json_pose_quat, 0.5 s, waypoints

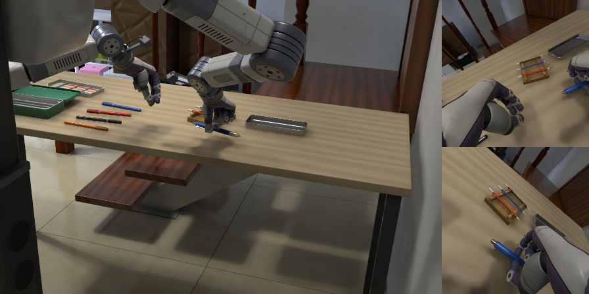R 521 -262 30, 0 0 -100, 99 -10 0, 0, tips 18 35 106, 19 56 107, 6 44 63, -10 42 56, -22 42 51. L 521 -79 101, -4 -29 -96, -99 12 0, 4, tips 15 -37 124, 24 -56 125, 6 -57 125, -10 -40 66, -21 -39 60. Base. Camera -862 -676 603, 88 25 -39, 29 -96 4
{"right": {"position": [0.521, -0.262, 0.030], "rotation": [0.000, -0.742, -0.670, -0.001], "gripper": 0.000, "thumb": [0.018, 0.035, 0.106], "index": [0.019, 0.056, 0.107], "middle": [0.006, 0.044, 0.063], "ring": [-0.010, 0.042, 0.056], "little": [-0.022, 0.042, 0.051]}, "left": {"position": [0.521, -0.079, 0.101], "rotation": [0.112, 0.656, -0.740, 0.099], "gripper": 0.004, "thumb": [0.015, -0.037, 0.124], "index": [0.024, -0.056, 0.125], "middle": [0.006, -0.057, 0.125], "ring": [-0.010, -0.040, 0.066], "little": [-0.021, -0.039, 0.060]}, "base": [0.000, 0.000, 0.000]}

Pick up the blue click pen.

{"right": {"position": [0.522, -0.237, -0.002], "rotation": [0.004, -0.709, -0.705, 0.001], "thumb": [0.021, 0.058, 0.091], "index": [0.024, 0.035, 0.093], "ring": [-0.011, 0.042, 0.056], "little": [-0.021, 0.041, 0.052]}, "left": {"rotation": [0.111, 0.657, -0.739, 0.097], "thumb": [0.015, -0.038, 0.124], "index": [0.024, -0.057, 0.125], "middle": [0.006, -0.058, 0.125]}, "base": [0.000, 0.001, 0.000]}
